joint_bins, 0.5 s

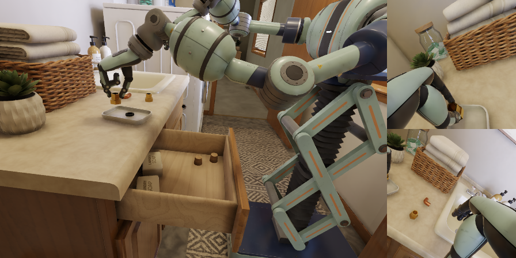R joints 91 16 -74 86 -125 92 -116, 633 -4 359, 0 0 -100, 100 0 0, 96, tips 15 -12 123, 21 106 124, 4 106 125, -13 107 122. L joints 62 24 -34 65 25 -73 40, 774 277 241, 15 -12 -98, -94 -34 -10, 7, tips 15 -31 124, 16 -62 125, 7 -44 63, -10 -43 56. Torso joints 399. Camera 511 805 403, 6 -90 -42, -99 -10 7

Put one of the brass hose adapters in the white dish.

128 128 128 128 128 128 128 255 128 128 128 128 128 128 128 128 128 128 128 128 120 126 127 124 124 138 129 0 128 128 128 128 128 128 128 128 128 128 128 128 128
